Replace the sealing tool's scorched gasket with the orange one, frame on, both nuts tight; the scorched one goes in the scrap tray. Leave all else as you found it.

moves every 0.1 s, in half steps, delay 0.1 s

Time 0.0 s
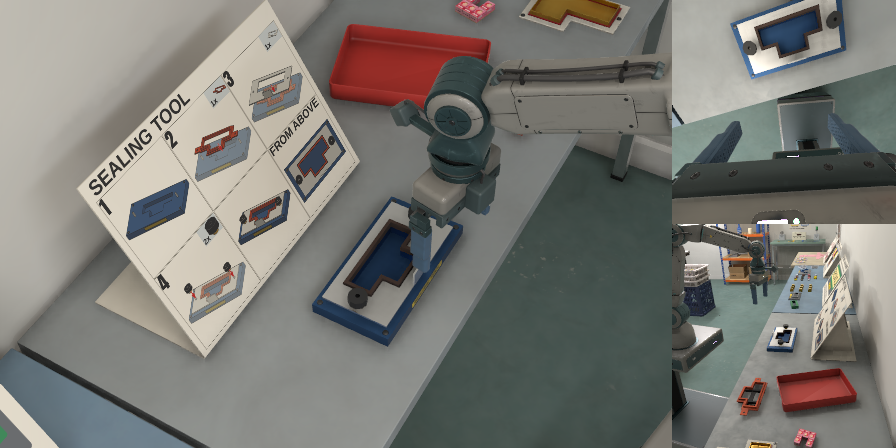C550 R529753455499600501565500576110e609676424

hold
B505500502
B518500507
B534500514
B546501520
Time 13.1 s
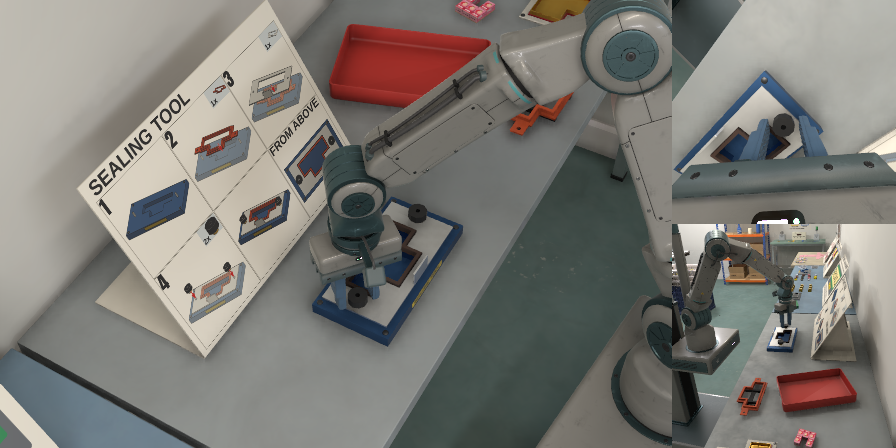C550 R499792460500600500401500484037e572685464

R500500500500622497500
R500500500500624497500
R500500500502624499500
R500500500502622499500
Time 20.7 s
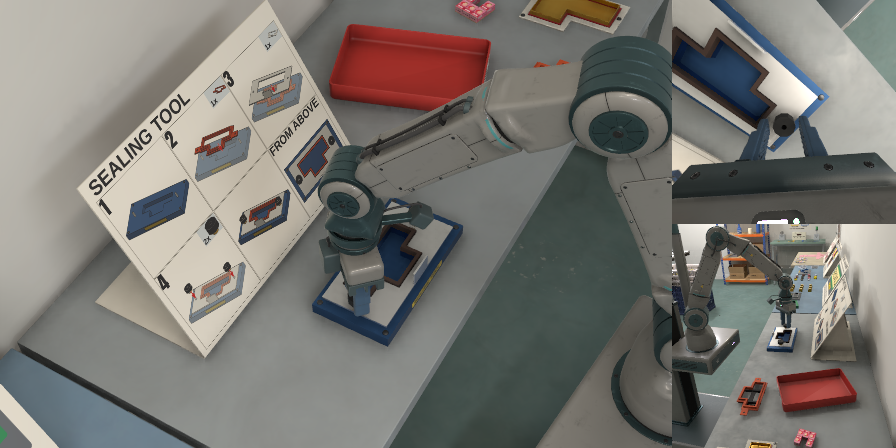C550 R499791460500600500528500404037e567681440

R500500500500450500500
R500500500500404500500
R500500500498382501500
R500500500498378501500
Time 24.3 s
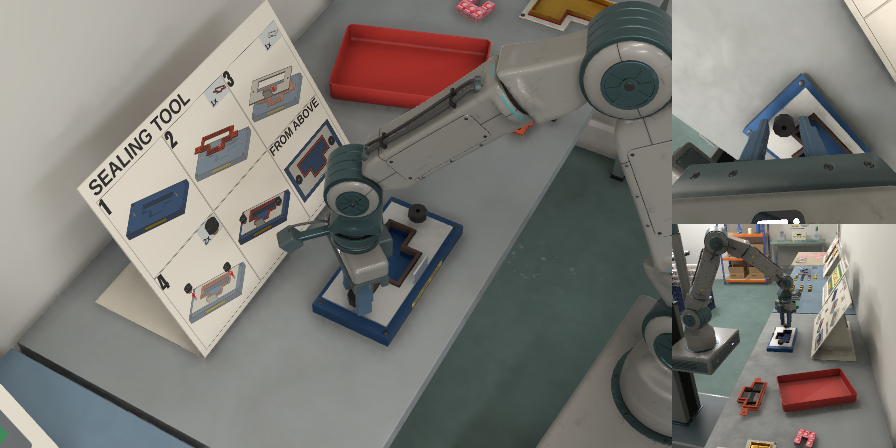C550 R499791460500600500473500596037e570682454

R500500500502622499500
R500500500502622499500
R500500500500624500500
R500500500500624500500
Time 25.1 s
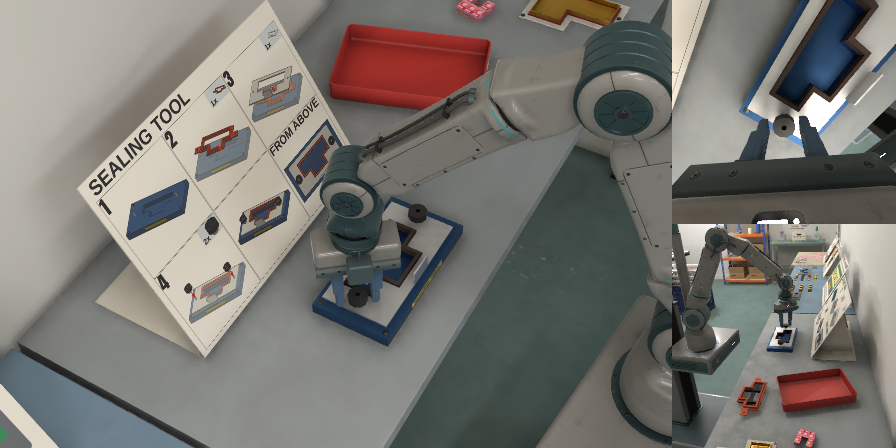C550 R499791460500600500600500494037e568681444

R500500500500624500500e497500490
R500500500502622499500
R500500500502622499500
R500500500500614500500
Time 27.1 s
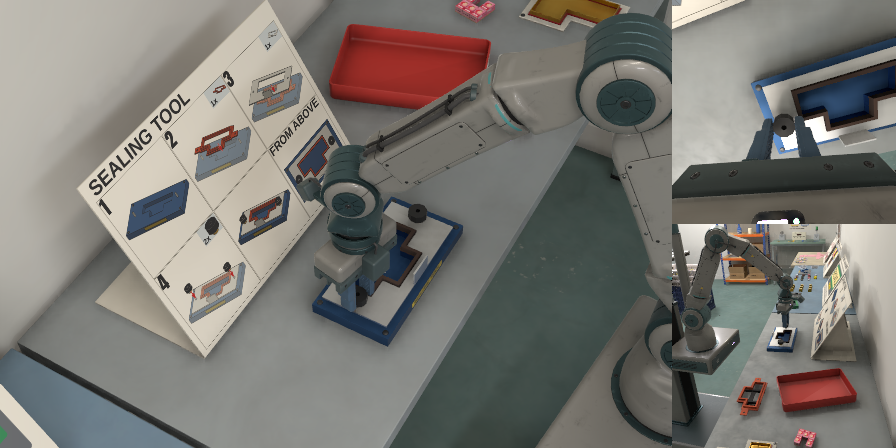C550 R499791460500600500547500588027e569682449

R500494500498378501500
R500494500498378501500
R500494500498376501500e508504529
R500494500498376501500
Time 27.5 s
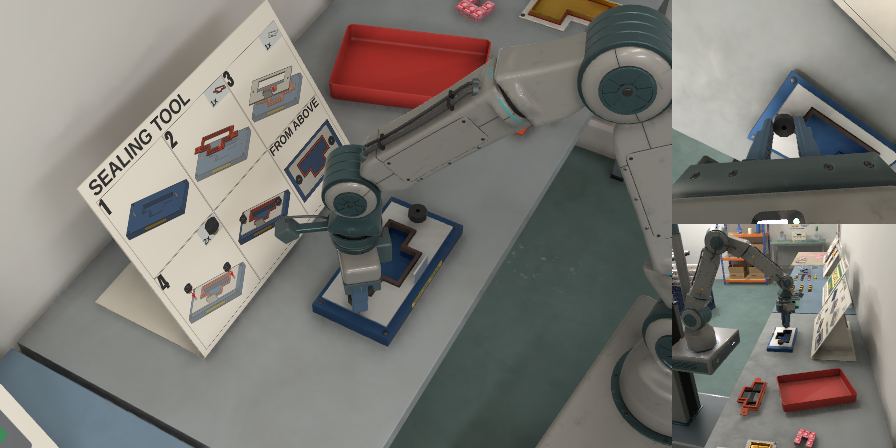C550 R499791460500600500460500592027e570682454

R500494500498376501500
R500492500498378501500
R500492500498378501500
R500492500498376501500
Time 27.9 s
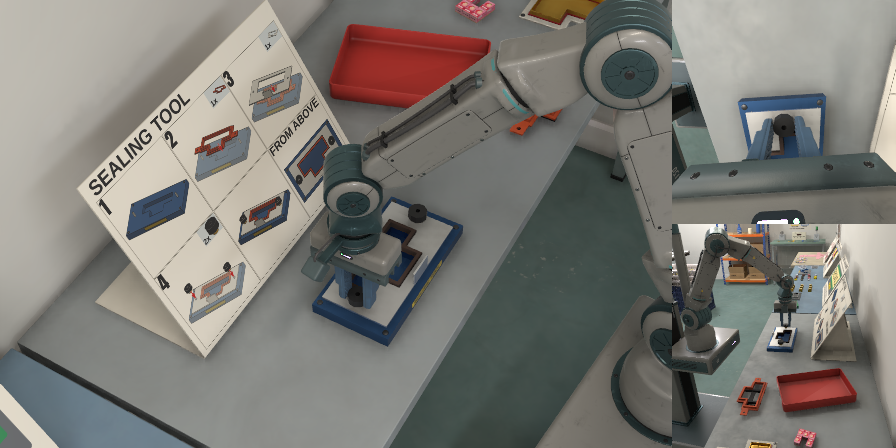C550 R499791460501600500404501526026e571684460

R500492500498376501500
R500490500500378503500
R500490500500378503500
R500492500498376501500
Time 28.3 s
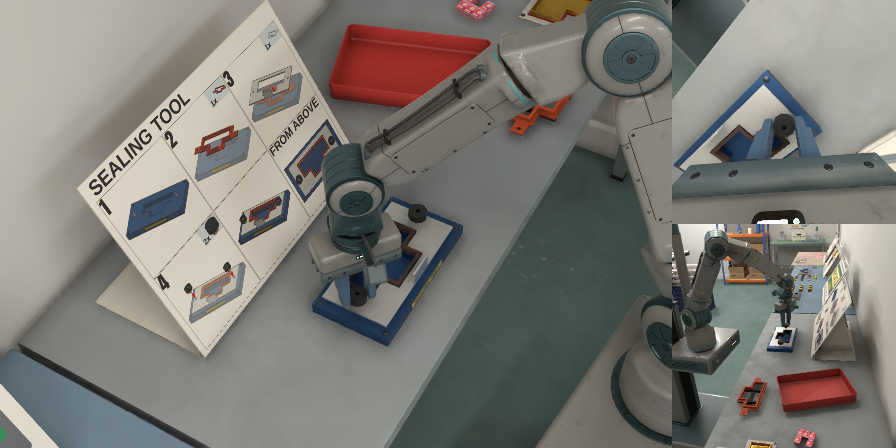C550 R499790460500600501419500441026e573685467

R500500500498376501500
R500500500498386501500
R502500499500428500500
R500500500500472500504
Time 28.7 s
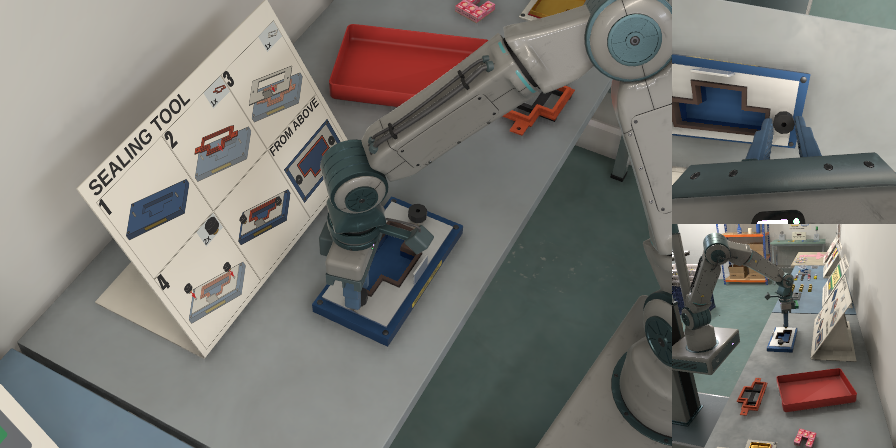C550 R499790460500600500479500402027e574688474

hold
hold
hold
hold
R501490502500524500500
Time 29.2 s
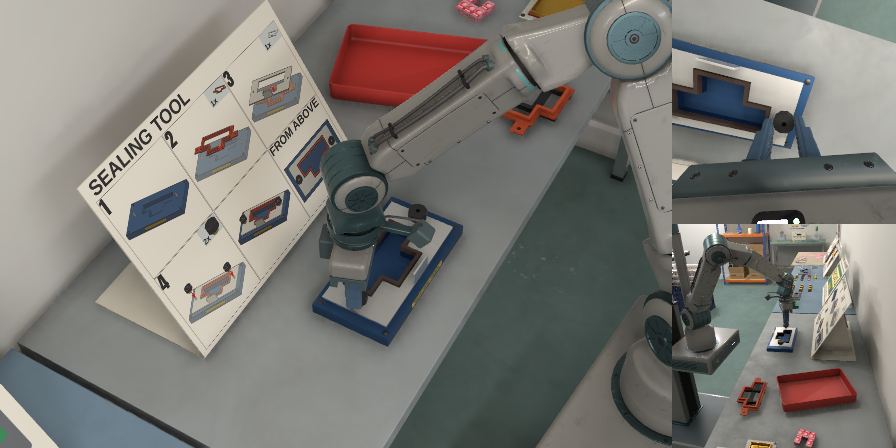C550 R499790460500600500484500401026e574689475

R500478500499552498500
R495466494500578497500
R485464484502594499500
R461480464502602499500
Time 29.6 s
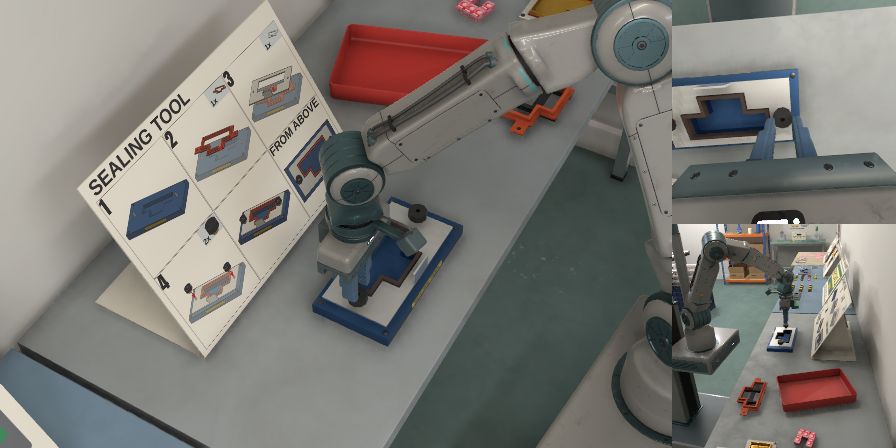C550 R498785459500600500445500417021e575686470

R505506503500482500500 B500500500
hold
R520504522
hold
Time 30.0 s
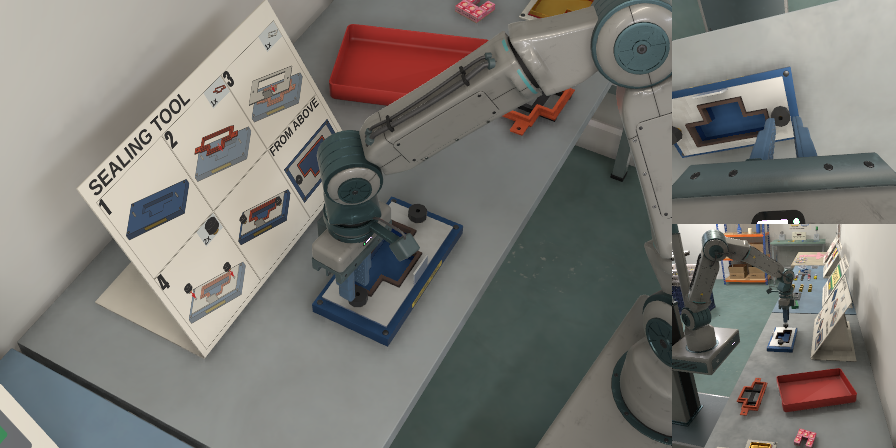C550 R498785459500600500443500418021e575685468

hold
R502500503500528500521
R503502500500556500500
R503502500500582500500
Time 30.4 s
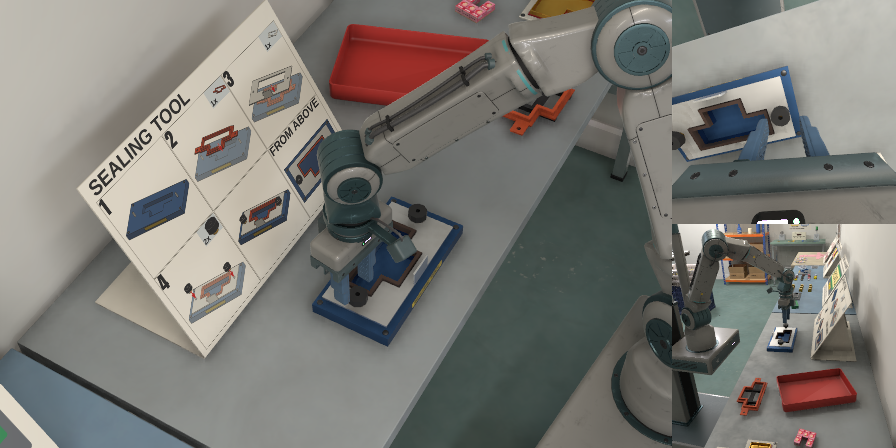C550 R498785459500600500429500430042e574685466

R502502503499602498500
R501502502500612497500
R501502502502614499500
R504502502502614499500
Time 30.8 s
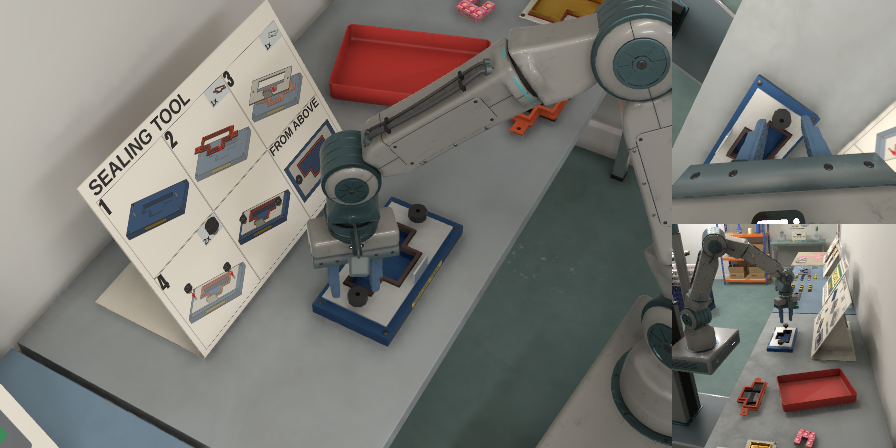C550 R498786459500600500400500501042e574682460

R504502502502614499500
R501504502500614500500
R501504502500614500500
R502510503502614499500
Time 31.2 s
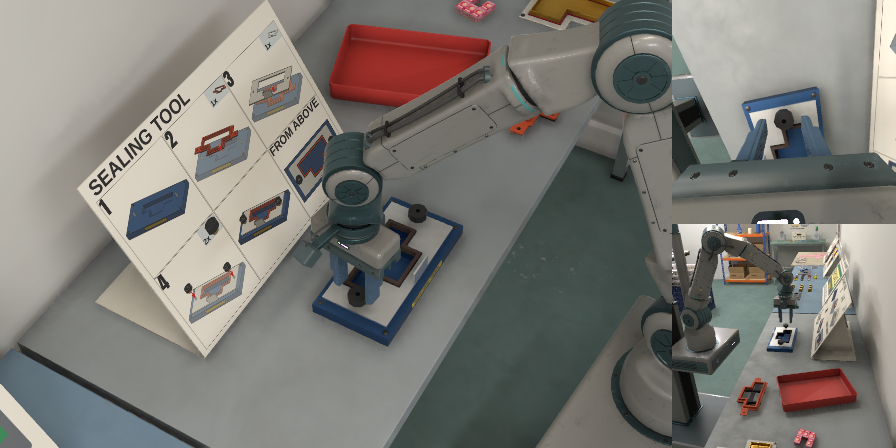C550 R499786460499600500426500567042e573681455

R501516502500614497500
R500518500500612500500
R500520500500606500500
R503516500502584499500
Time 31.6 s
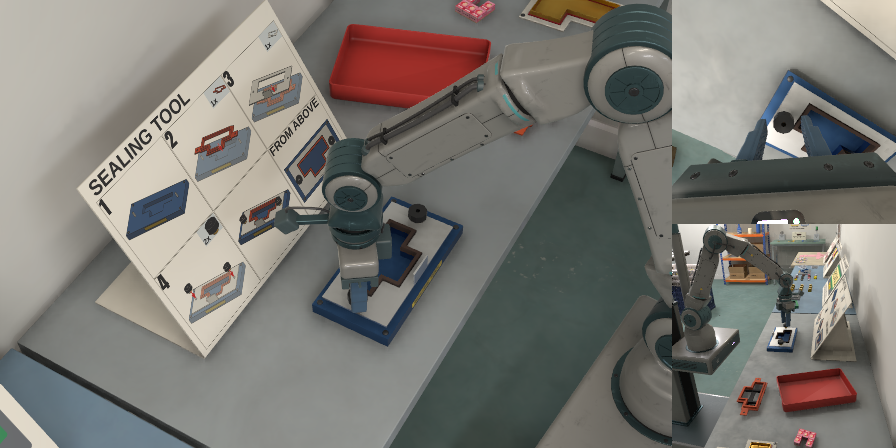C550 R499789460499600500499500600042e571681452

R500512500500560500470
R500506500500532500500
hold
hold
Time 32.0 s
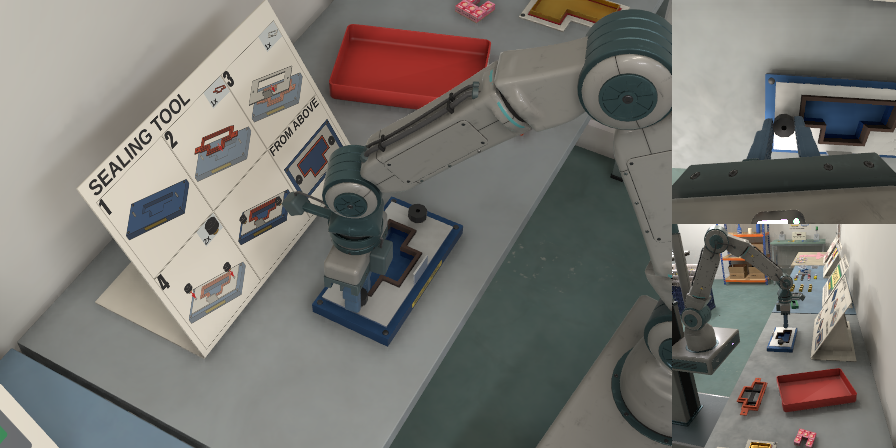C550 R499791460500600500536500593026e569682450

hold
hold
R501502502500464500500e502502516
R501500502500428500500
R501500502498412501500
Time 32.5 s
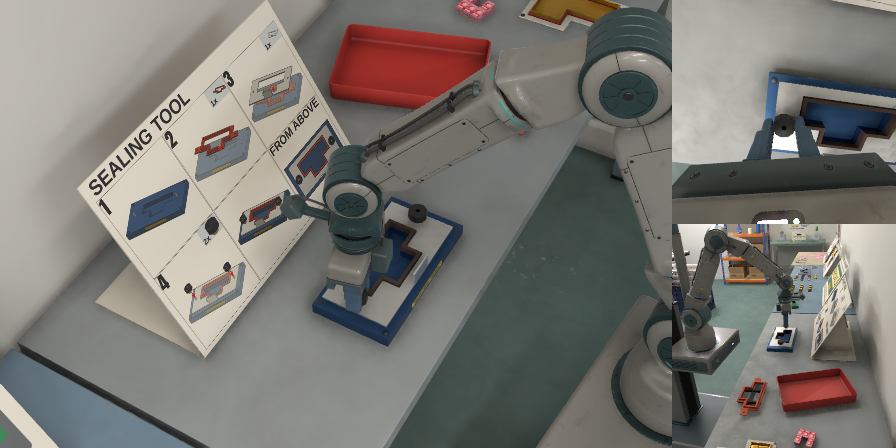C550 R499791460500600500514500599027e570682452

R500500500500514500500
hold
hold
hold
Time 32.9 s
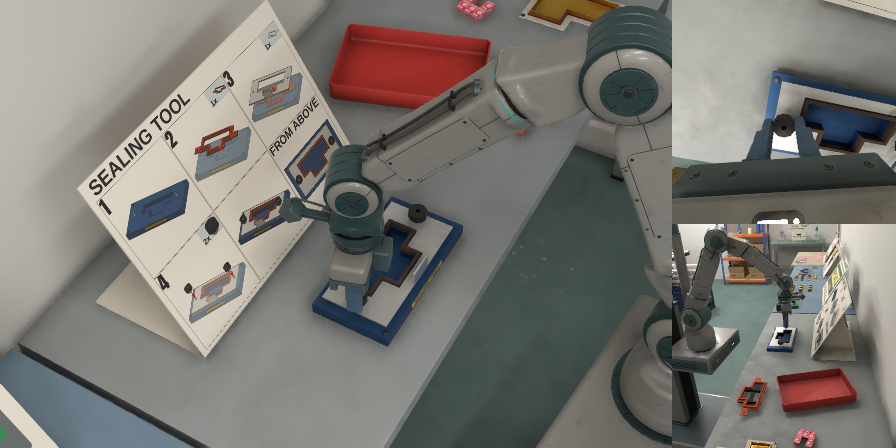C550 R499791460499600500521500598027e570682452

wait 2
R500498500
R500496500
R500494500
R500492500
R500490500
R500488500
hold
R500500500
hold
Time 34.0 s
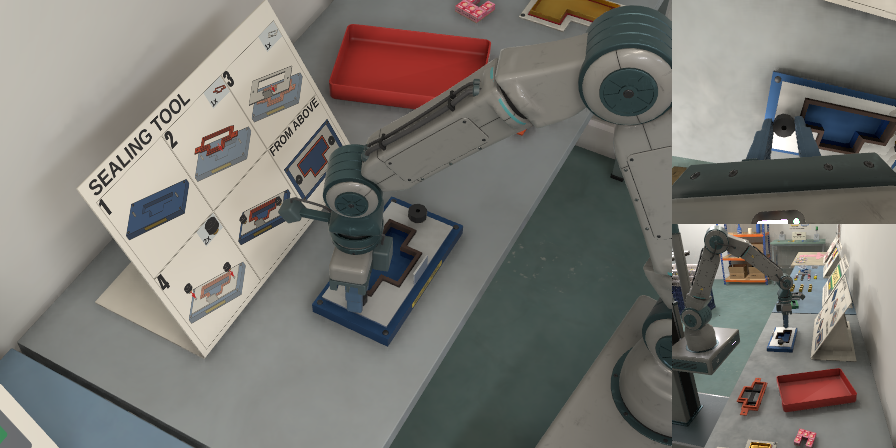C550 R499791460499600500520500598027e570682452

hold
hold
hold
hold
R500500500500520500500
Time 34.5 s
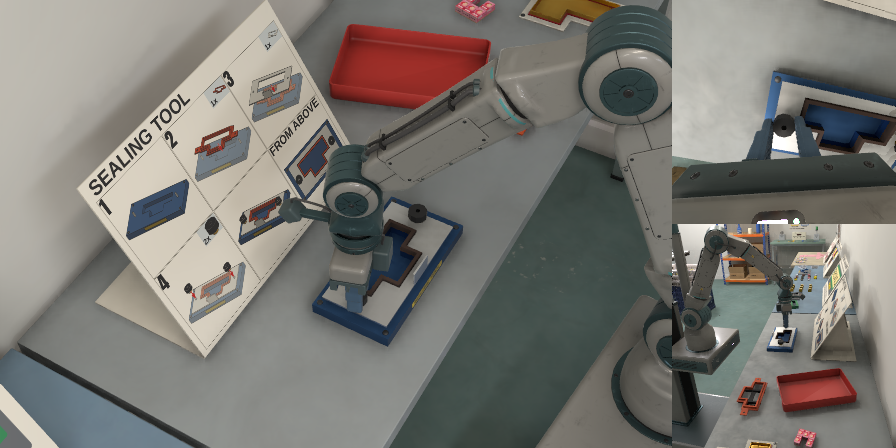C550 R499791460499600500520500598027e570682452

R500500500500542500500
R500500500500550500500
R500500500500550500500
R500500500500552500500
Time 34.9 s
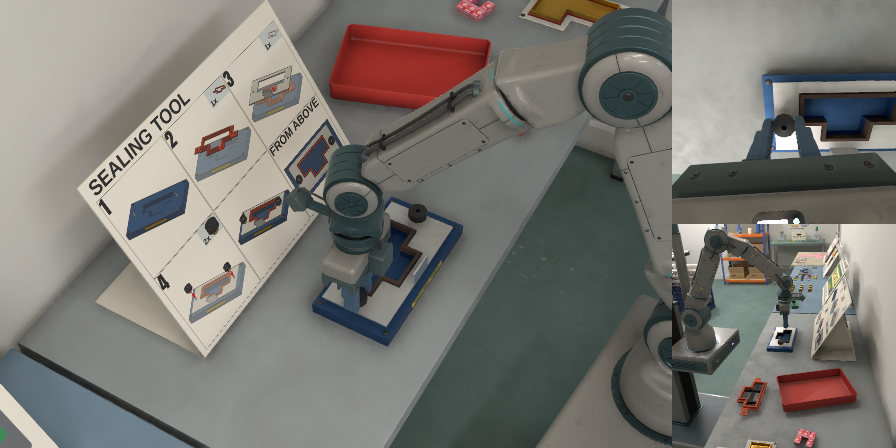C550 R499791460499600500551500586027e570681450

R500500500500552500500
R500500500502550499500
R500500500500548500500
R500500500500530500500
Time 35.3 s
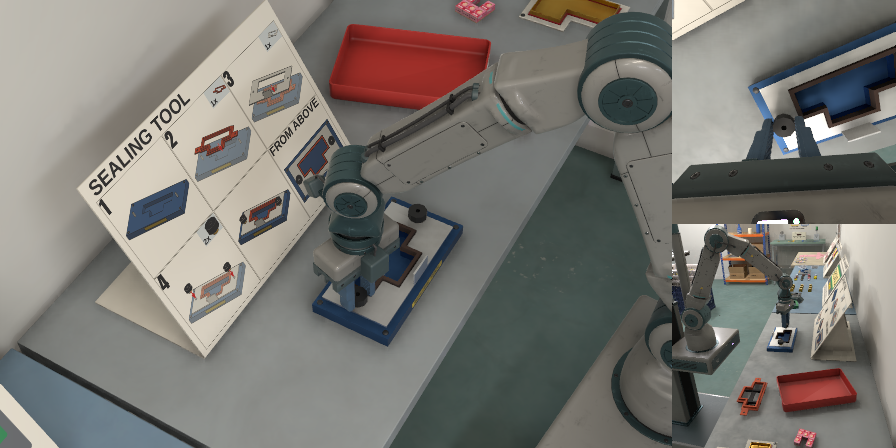C550 R499791460499600500578501562027e569681448

hold
hold
R500496500500488500500
R500494500500472500500
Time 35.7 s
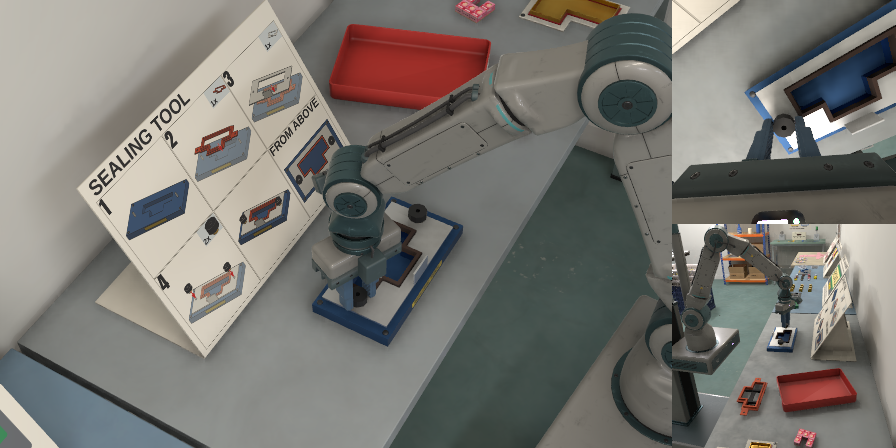C550 R499791460499600500580501561027e569681448

R500494500500456500500
R500494500500444500500
R500492500500440500500
R500492500500440500500
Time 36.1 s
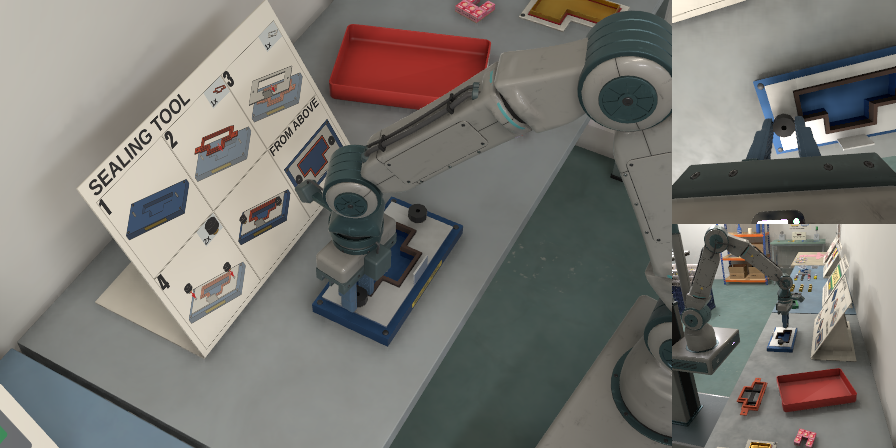C550 R499791460499600500552500585027e570681450

R500492500500440500500
R500492500500440500500
R500492500500440500500
R500490500500440500500
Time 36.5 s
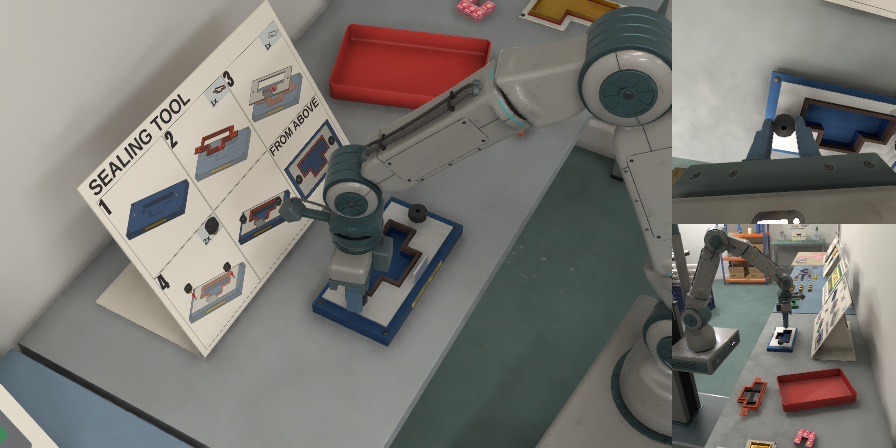C550 R499791460500600500516500599027e570682451

R500490500500438500500
R500490500501438502500
R500498500500440500500
R500502500500440500500
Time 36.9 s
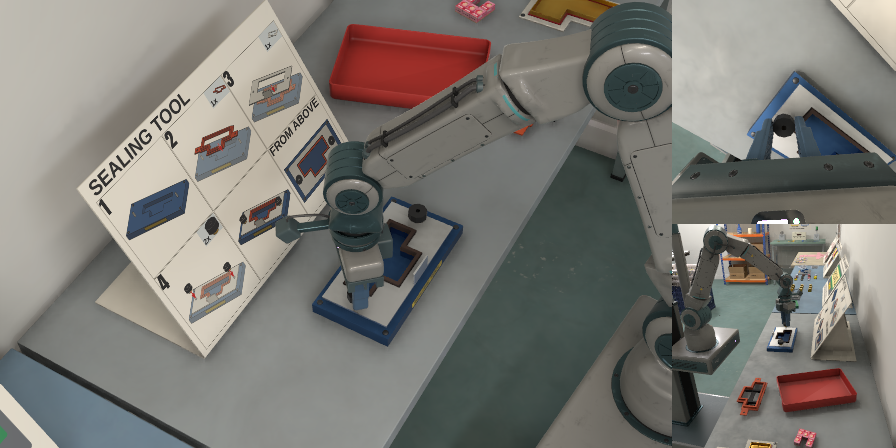C550 R499790460499600500466499594027e571682453

R501500502500440500500
R500500500498440501500
R500500500500440500500
R500498500500440500500
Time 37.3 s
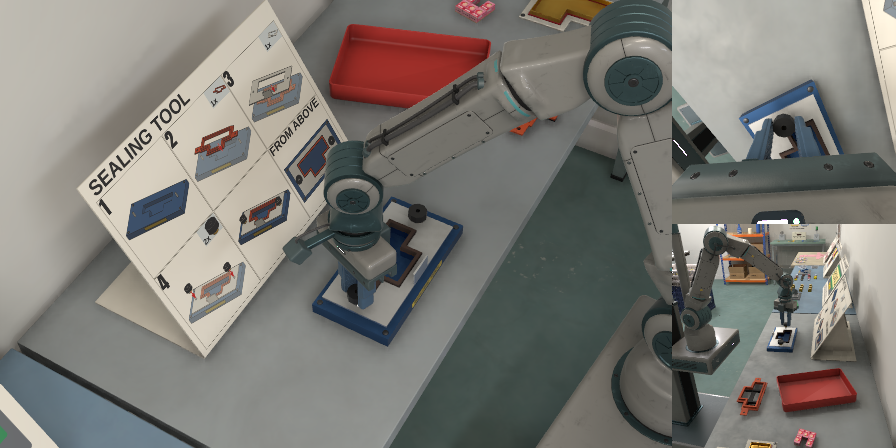C550 R499790460500600500433500574027e571682455

R500498500500440500500
R500498500498444501500
R501500502500464500500
hold
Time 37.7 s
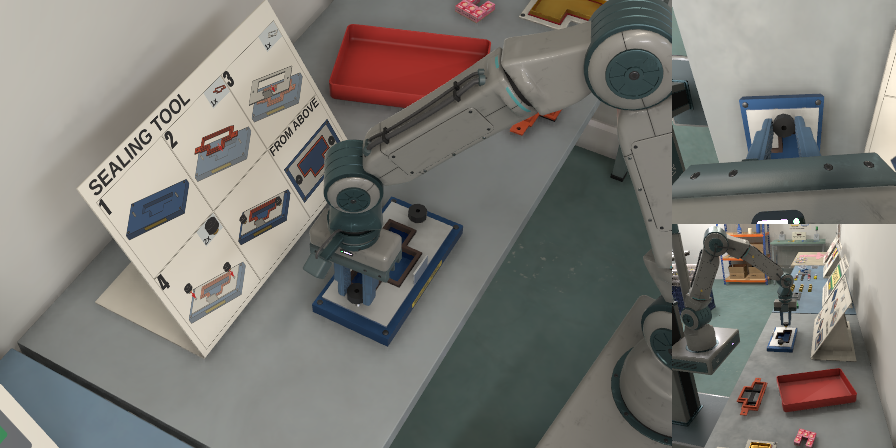C550 R499789460500600500408500540027e572683458

hold
R502490499500526500500
R499478498500552500500
R491470492500578500500
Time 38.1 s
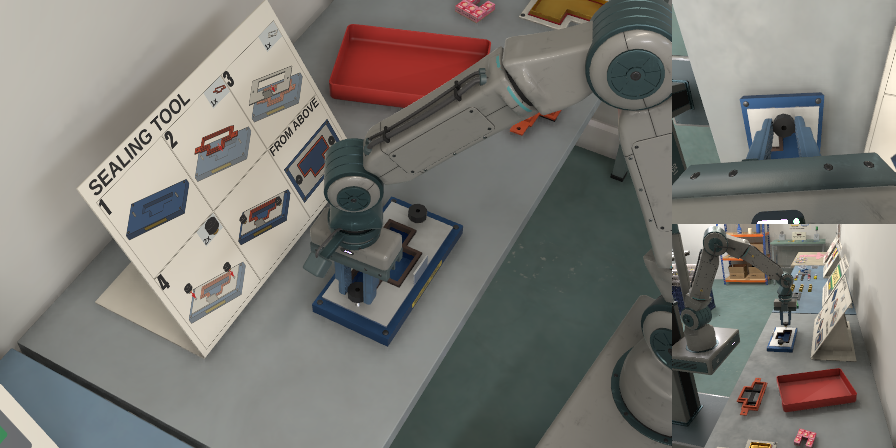C550 R499787460500600500416500555027e573682456

R481472482500594500500
R461482464502604499500e475506484
R446496448500604497500
R446512451499604498500
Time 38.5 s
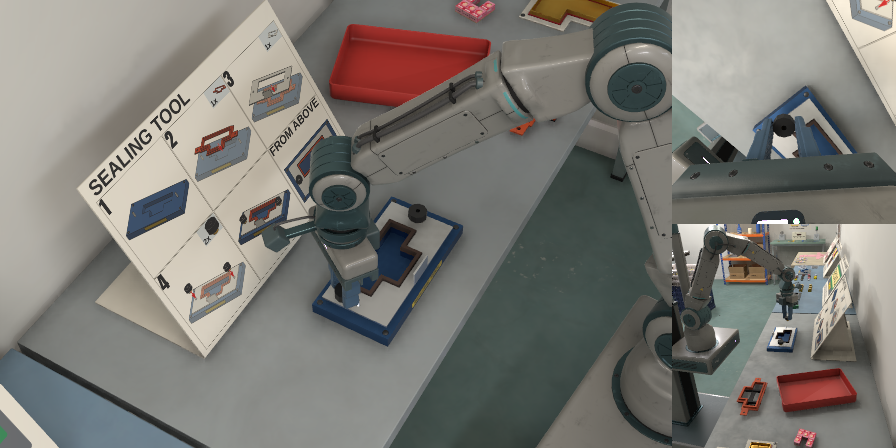C550 R492784453500600501473500596027e568683452

R458520459500606500500
R475530474500606500500
R487540487500606500500
R495546497500604500500
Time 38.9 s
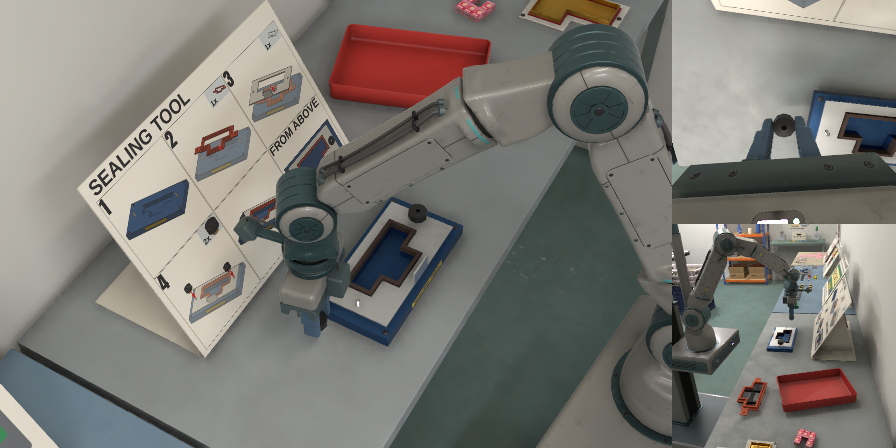C550 R485790447500600500548500588027e560686448

R499546498502598499500
R500538500502578499500
R500526500501556502500
R501512502501530502500
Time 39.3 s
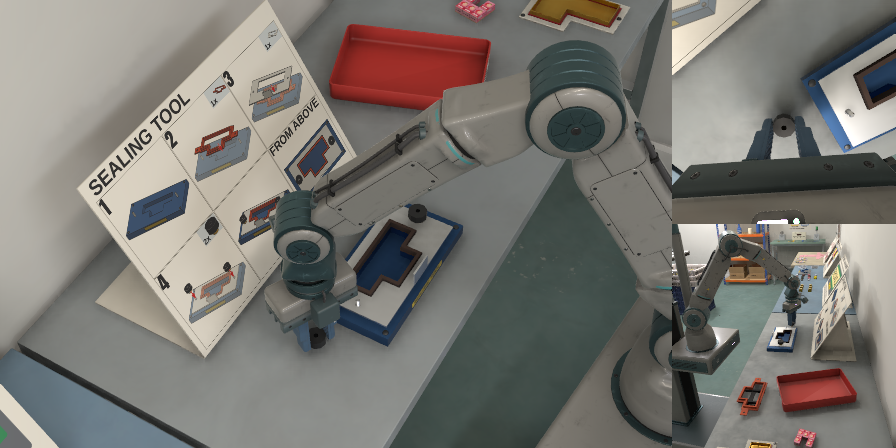C550 R485798447500600500588500547027e555688445

R503504500500510500500
hold
hold
R500502500500500500515
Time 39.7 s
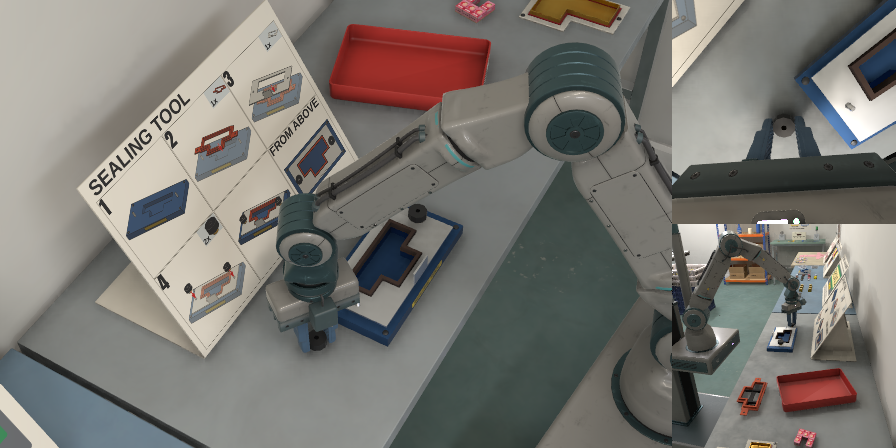C550 R485798447500600500590500543027e555688445

hold
hold
hold
R500488500500512500500
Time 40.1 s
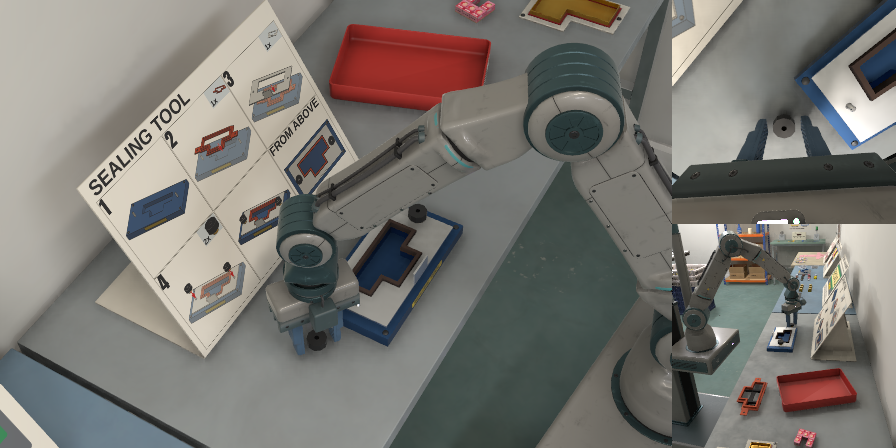C550 R485798447500600500591500542042e555688445

R500466500500536500500
R502444503502562499500
R506430508502584499500
R518436526500596500500
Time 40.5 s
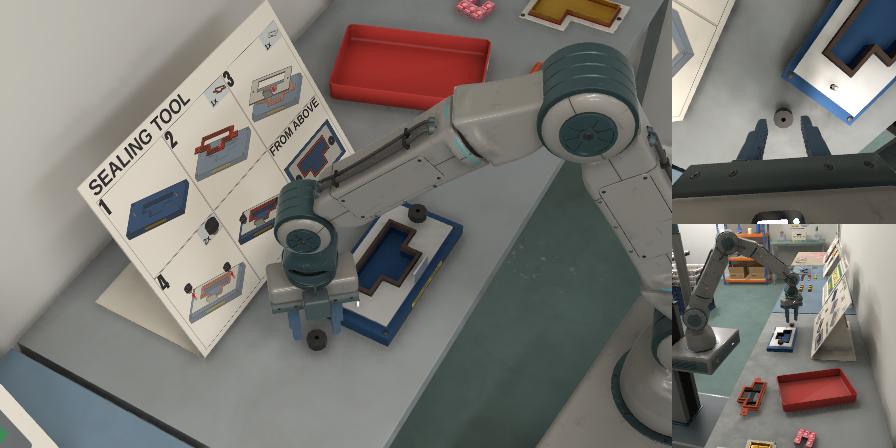C550 R486788448500600500600500503042e560685441

R535458554500598500500
R552482579500596500500
R559494588500592500500
R565500592500590500500
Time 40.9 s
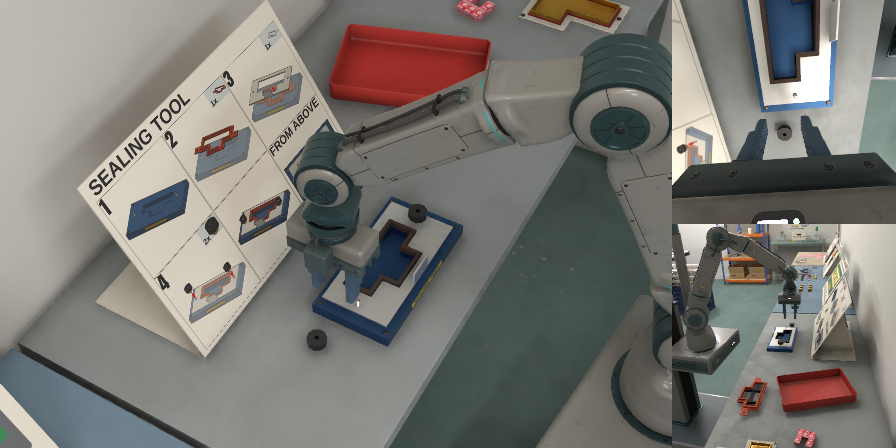C550 R494783460500600500583500444042e566681440

R563502593500590497500
R563502593500590497500
R563500593502590499500
R563500590502586499500
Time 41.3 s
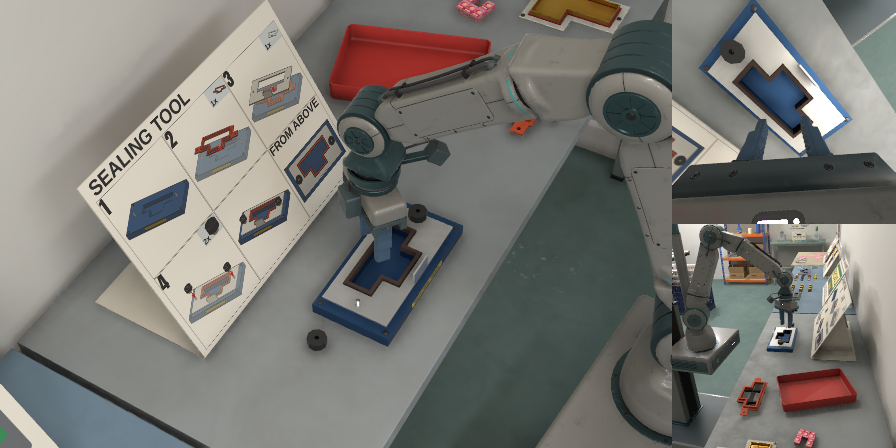C550 R509783481500600499523499403042e573679444

R558500587502582499500
R550502573502570499500
R538502554500552500500
R522500531500530500500
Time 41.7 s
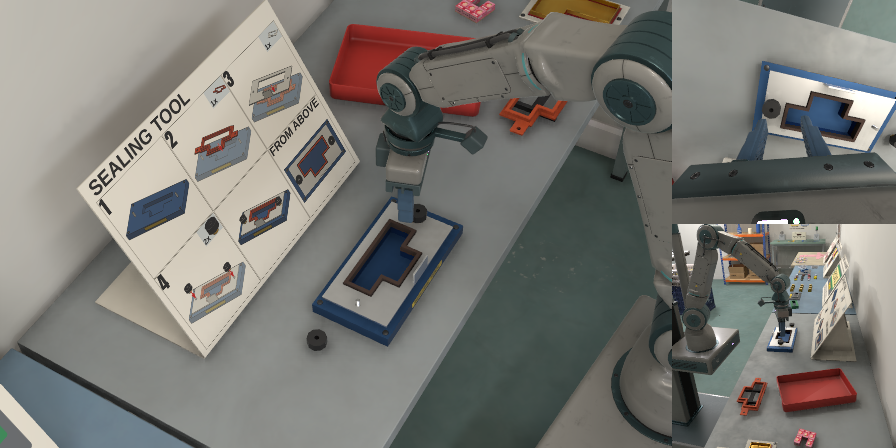C550 R519783497500600499472499404042e574679447

R508500514502512499500
R501500502
hold
R500500500500500500500
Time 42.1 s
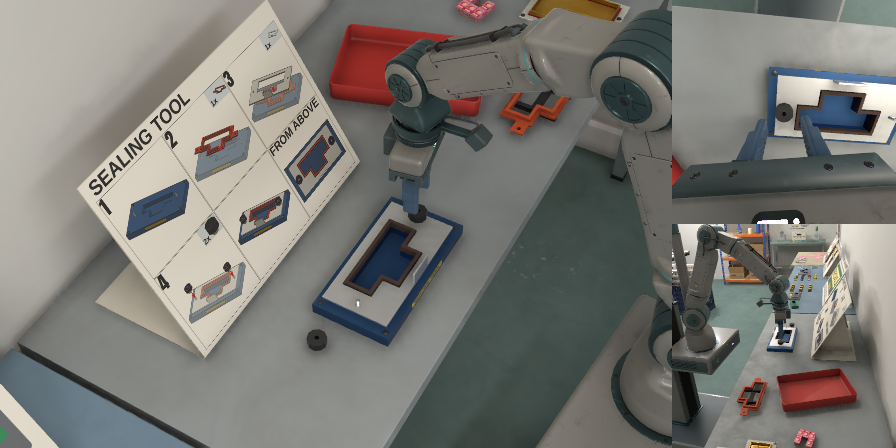C550 R520783498500600500467500406042e574679447

R502510499
R504530499
R504544499
R502544499e487508516
R502532499e491506512
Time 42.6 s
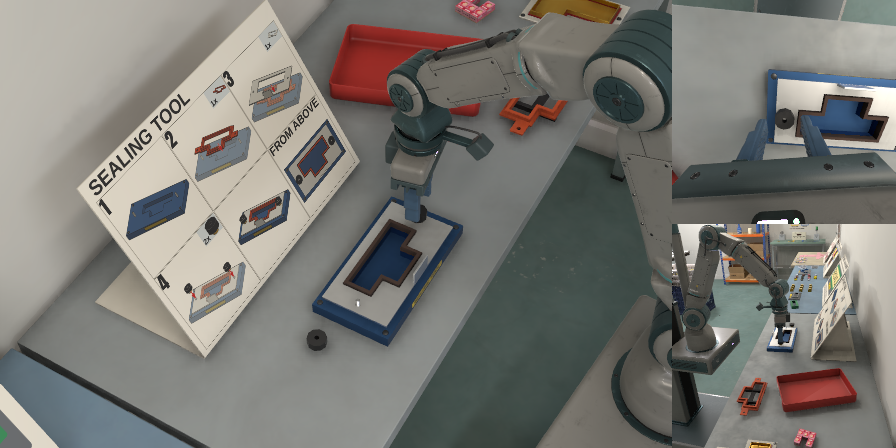C550 R521789498500600500467500406042e571681449

hold
R500502500501500502500
hold
R500500500500500500470
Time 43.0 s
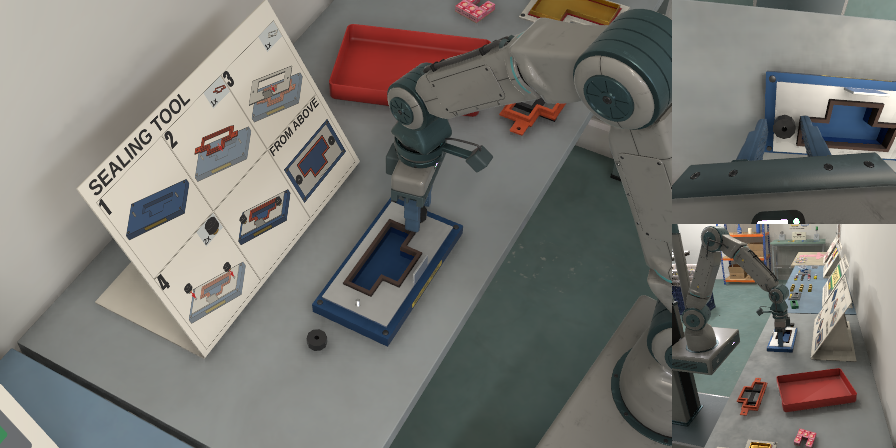C550 R521792498500600500467500406042e571681449

hold
hold
hold
hold
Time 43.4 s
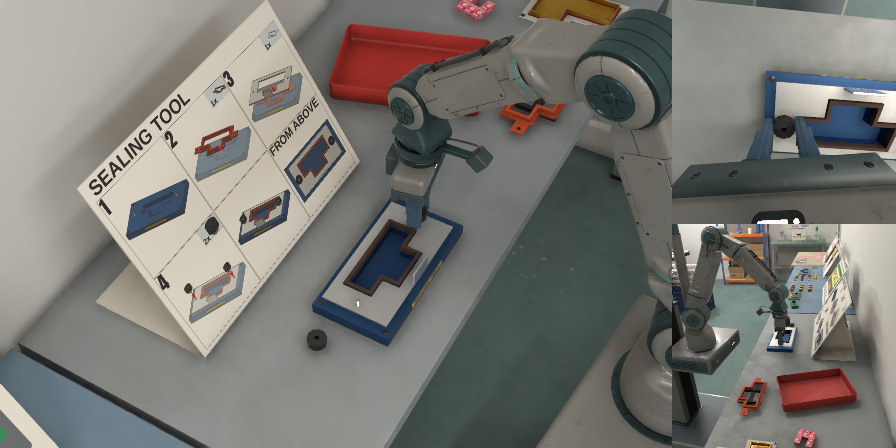C550 R521792498500600500467500406026e571681449

hold
R500500500500452500500
R500500500498404501500
R500500500498384501500
R500500500498382501500
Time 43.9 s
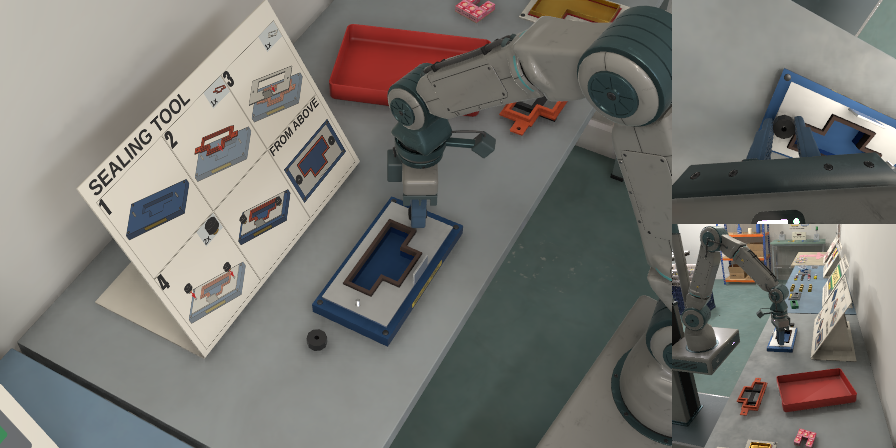C550 R521792498500600500520500402026e572681451

R500500500498382501500
R500500500498382501500
R500500500497382500500
R502498499497382500500
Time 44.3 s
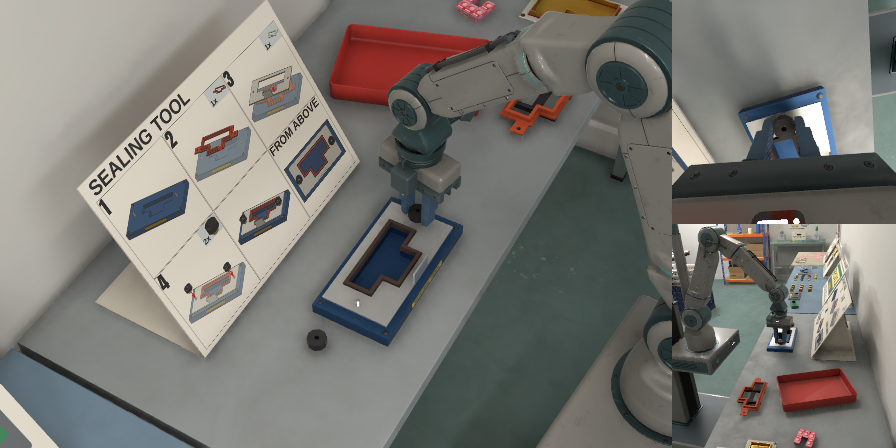C550 R521792498500600501588500452026e574681454

R502498499497384500500
R502498499497382500500
R502498499497382500500
R502498499497382500500
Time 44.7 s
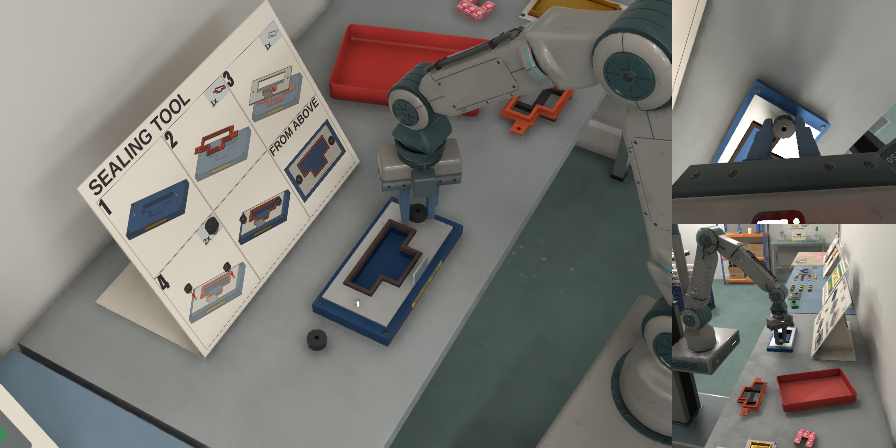C550 R521792498500600500594500535026e576681457

R502498499498382501500
R502498499498382501500
R502498499498382501500
R502498499498382501500
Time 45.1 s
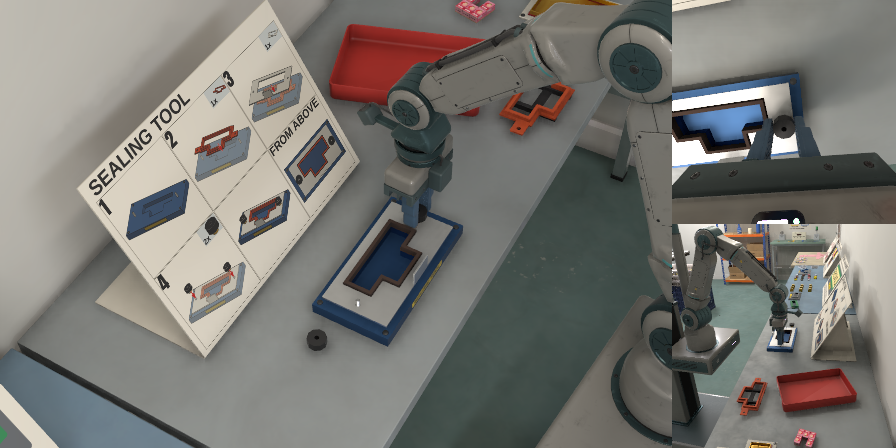C550 R521792498500600500535500594026e578681459

R502498499498382501500
R502498499498382501500
R503498500498382501500
R503498500498382501500
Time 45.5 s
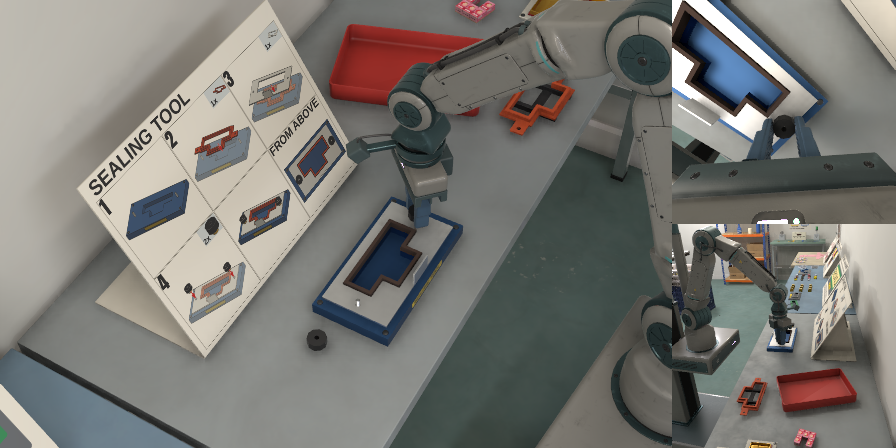C550 R521792498500600501461499592026e580681461

R503498500498384501500
R503498500498382501500
R503498500498382501500
R501496502500382500500
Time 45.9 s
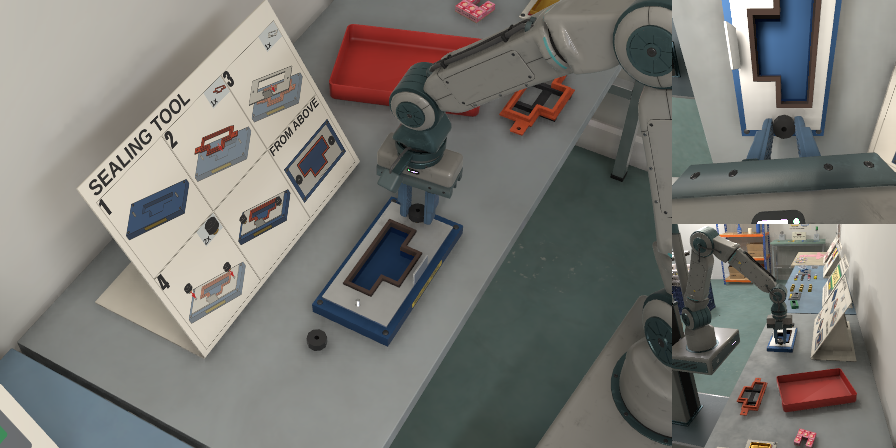C550 R521792498500600500405500531026e583681465

R501496502500382500500e518506526
R501496502500398500515
R501496502500480500511
R500498500500568500500
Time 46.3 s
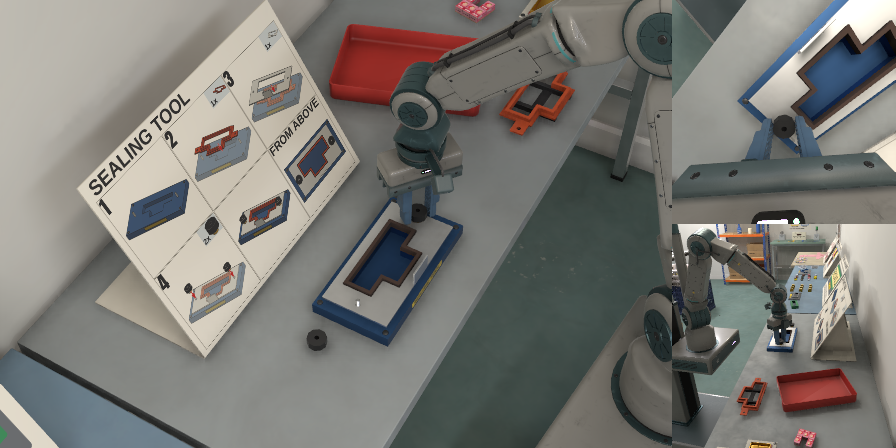C550 R521792498500600500407500463037e586683469

R499500498500614500500
R500500500499624498500
R500500500499624498500
R500500500502622499500
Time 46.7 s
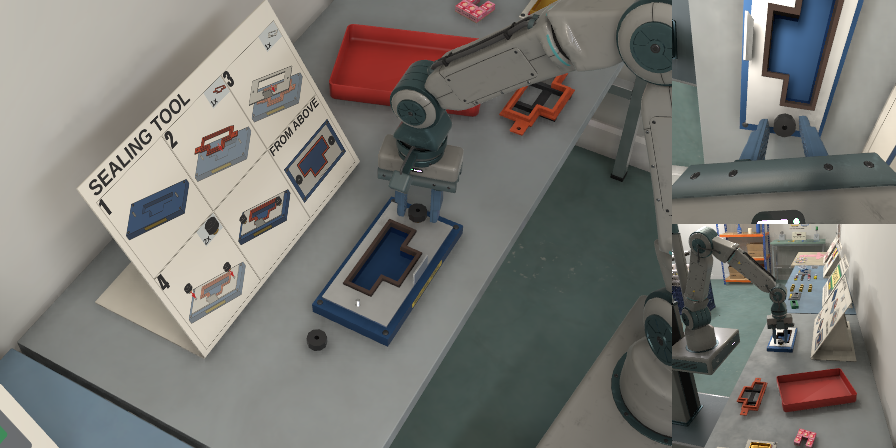C550 R521792498500600500412500547037e583682465

R500500500502622499500
R500500500500622497500
R500500500499624498500
R500500500500624500500
